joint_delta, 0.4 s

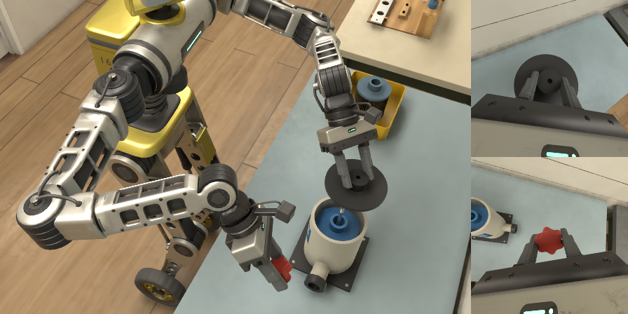R joints 95 86 -81 115 -108 74 -170, 470 -419 306, 60 -11 -79, 24 -92 31, 44. L joints 76 1 -66 79 -128 70 27, 550 -142 277, 49 -48 -73, -70 -71 0, 43. Torso joints 448. Base. Camera 539 -800 1114, -23 57 -78, 93 38 0

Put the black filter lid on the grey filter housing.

R500501500501500500500490 L482455474468471469512490 B500500500
